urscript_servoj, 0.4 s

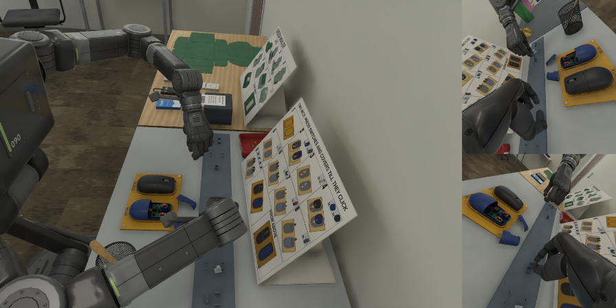R joints 74 37 -70 76 106 -70 -60, 536 -129 858, 1 6 -100, 0 100 6, 0, tips 15 38 124, 16 56 125, 6 44 66, -10 41 60, -21 40 54. L joints 84 51 -86 106 93 -52 -17, 467 128 878, -1 0 -100, -38 93 0, 6, tips 17 -32 106, 18 -62 108, 7 -44 74, -10 -41 66, -22 -39 59. Torso joints 250. Base. Camera 525 -576 1493, 6 76 -65, 100 -2 7
servoj([1.2912, 0.6427, -1.2212, 1.3197, 1.8557, -1.2225, -1.0480]) # right
rq_move(255) # right
set_thumb([0.015, 0.038, 0.124]) # right
set_index([0.016, 0.056, 0.125]) # right
set_middle([0.006, 0.044, 0.066]) # right
set_ring([-0.010, 0.041, 0.060]) # right
set_little([-0.021, 0.040, 0.054]) # right
servoj([1.4606, 0.8922, -1.4971, 1.8490, 1.6187, -0.9083, -0.2917]) # left
rq_move(240) # left
set_thumb([0.017, -0.032, 0.106]) # left
set_index([0.018, -0.062, 0.108]) # left
set_middle([0.007, -0.044, 0.074]) # left
set_ring([-0.010, -0.041, 0.066]) # left
set_little([-0.022, -0.039, 0.059]) # left
set_torso([0.250])
set_base([0.000, 0.000, 0.0000])

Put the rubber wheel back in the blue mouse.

servoj([1.2771, 0.7303, -1.2864, 1.6911, 1.7573, -1.0799, -0.7555]) # right
set_thumb([0.016, 0.043, 0.123]) # right
set_index([0.016, 0.052, 0.124]) # right
set_ring([-0.010, 0.041, 0.059]) # right
servoj([1.4627, 0.8926, -1.4961, 1.8500, 1.6193, -0.9100, -0.2907]) # left
rq_move(239) # left
set_thumb([0.017, -0.032, 0.107]) # left
set_index([0.018, -0.061, 0.108]) # left
set_little([-0.021, -0.039, 0.059]) # left
